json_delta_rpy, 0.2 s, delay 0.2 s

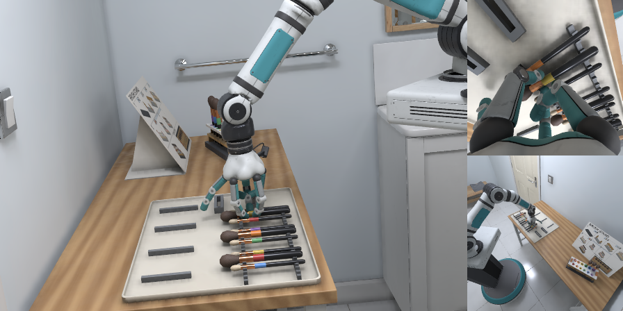R 375 489 33, -4 -4 -100, -72 69 0, 22, tips 0 -16 147, -20 7 93, 12 17 147, -12 16 147, -110 -36 130. Base. Camera -679 1520 571, 70 -66 -26, -70 -71 -10

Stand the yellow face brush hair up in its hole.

{"arm": {"grip": 0.10, "thumb": {"thumb_x": 0.0, "thumb_y": 4.8, "thumb_z": 0.1}, "middle": {"middle_x": -2.6, "middle_y": -3.8, "middle_z": -0.5}, "ring": {"ring_x": 2.3, "ring_y": -2.3, "ring_z": 0.1}}}
